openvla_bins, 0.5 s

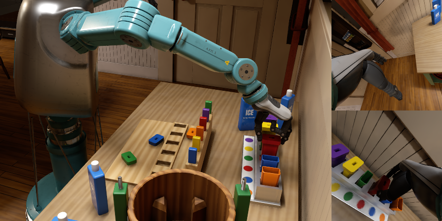R 294 78 910, 0 88 47, 97 11 -22, 28, tips 16 17 124, 16 75 125, 6 45 63. L -103 -425 1457, 0 88 48, -96 14 -26, 96, tips 15 12 123, 21 -106 124, 4 -106 125. Base. Camera 628, 0 -88 -48

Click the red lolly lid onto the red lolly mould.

128 139 134 128 128 128 34 128 128 128 128 128 128 128 128 128 128 128 128 128 128 128 255 128 128 128 128 128 128 128 128 128 128 128 128
